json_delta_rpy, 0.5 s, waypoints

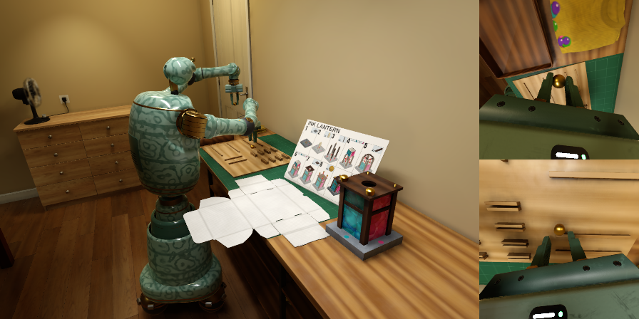R 562 55 64, 1 -1 -100, -16 99 -1, 33. L 600 316 242, -2 -1 -100, 82 -57 -1, 24. Base. Camera -352 -1413 660, 45 81 -39, 86 -51 -6

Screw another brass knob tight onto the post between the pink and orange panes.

{"right": {"position": {"x": -4.4, "y": 0.8, "z": -39.4}, "rotation": {"roll": -0.5, "pitch": 0.0, "yaw": 0.4}, "grip": 0.36}, "left": {"position": {"x": 0.0, "y": -0.2, "z": -0.2}, "rotation": {"roll": 0.0, "pitch": 0.0, "yaw": -0.1}, "grip": 0.00}, "base": {"forward": 0.2, "left": 0.1, "turn_left": 0.0}}
